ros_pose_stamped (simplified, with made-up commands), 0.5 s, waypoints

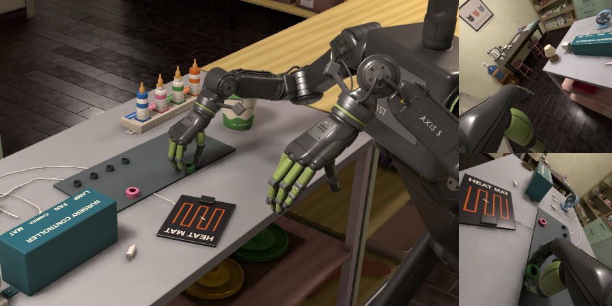R 419 -372 880, 0 0 -100, 98 21 0, 25, tips 15 24 125, 24 64 125, 6 65 125, -10 40 66, -22 39 59. L 483 268 1185, 0 0 -100, -100 0 0, 96, tips 15 12 123, 21 -106 124, 4 -106 125, -13 -107 122, -28 -104 102. Base. Camera 1068 1164 1840, -39 -78 -48, -90 43 4
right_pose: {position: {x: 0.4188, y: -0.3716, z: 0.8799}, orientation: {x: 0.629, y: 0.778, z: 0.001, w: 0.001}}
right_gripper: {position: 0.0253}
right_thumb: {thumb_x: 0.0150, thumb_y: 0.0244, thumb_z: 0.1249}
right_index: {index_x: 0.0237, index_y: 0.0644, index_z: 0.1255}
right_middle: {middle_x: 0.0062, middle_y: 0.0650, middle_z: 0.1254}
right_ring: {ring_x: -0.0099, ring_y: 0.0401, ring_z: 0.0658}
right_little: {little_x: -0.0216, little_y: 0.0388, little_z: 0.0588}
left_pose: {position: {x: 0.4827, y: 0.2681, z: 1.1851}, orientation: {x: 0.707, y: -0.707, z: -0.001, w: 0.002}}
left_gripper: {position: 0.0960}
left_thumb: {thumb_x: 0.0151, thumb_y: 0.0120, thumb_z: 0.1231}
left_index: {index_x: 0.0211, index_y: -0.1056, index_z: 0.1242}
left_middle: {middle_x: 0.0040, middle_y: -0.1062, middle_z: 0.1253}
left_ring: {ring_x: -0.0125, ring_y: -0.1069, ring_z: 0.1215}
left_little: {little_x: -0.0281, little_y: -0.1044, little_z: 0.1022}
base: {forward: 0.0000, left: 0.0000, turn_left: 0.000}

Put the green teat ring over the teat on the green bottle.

right_pose: {position: {x: 0.4127, y: -0.3931, z: 0.9071}, orientation: {x: 0.629, y: 0.777, z: 0.002, w: 0.002}}
right_gripper: {position: 0.0085}
right_thumb: {thumb_x: 0.0162, thumb_y: 0.0453, thumb_z: 0.1197}
right_index: {index_x: 0.0227, index_y: 0.0553, index_z: 0.1233}
right_middle: {middle_x: 0.0062, middle_y: 0.0564, middle_z: 0.1224}
right_ring: {ring_x: -0.0098, ring_y: 0.0402, ring_z: 0.0607}
right_little: {little_x: -0.0210, little_y: 0.0398, little_z: 0.0542}
left_pose: {position: {x: 0.4829, y: 0.2680, z: 1.1852}, orientation: {x: 0.707, y: -0.707, z: 0.000, w: 0.001}}
